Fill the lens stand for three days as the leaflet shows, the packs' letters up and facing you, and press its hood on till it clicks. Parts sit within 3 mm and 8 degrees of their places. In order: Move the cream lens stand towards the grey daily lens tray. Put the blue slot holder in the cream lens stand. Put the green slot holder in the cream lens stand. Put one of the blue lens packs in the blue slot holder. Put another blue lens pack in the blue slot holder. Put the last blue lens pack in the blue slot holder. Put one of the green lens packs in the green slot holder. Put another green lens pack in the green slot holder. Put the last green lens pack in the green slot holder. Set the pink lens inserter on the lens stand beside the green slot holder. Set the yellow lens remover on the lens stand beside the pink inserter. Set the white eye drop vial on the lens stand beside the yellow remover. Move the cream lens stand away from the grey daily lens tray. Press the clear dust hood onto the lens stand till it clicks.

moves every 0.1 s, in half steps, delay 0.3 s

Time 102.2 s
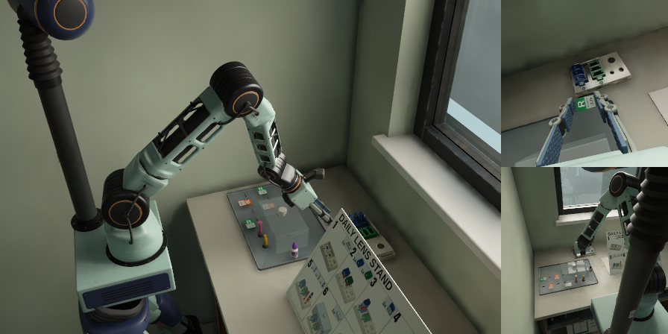C535 R548753548558579517529499404045e486623497

R529556559501460498500
R518560538503476500500
R509552520503488500500
R504540508
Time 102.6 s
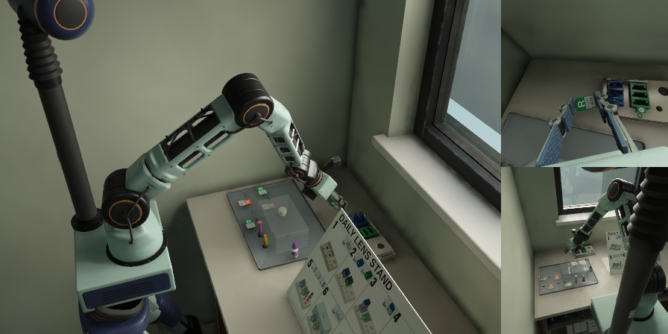C535 R557758567546580539565499424045e492630498

R500526500500498500500
R500516500
R500508500
R498504499500500500510
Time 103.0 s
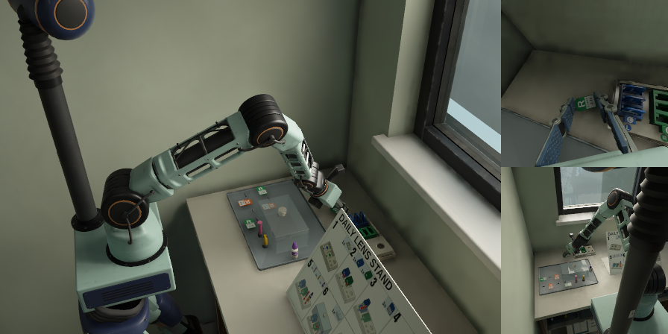C535 R559768571542580543571500430045e499642496

R498502499500500500507
hold
R500500500
hold
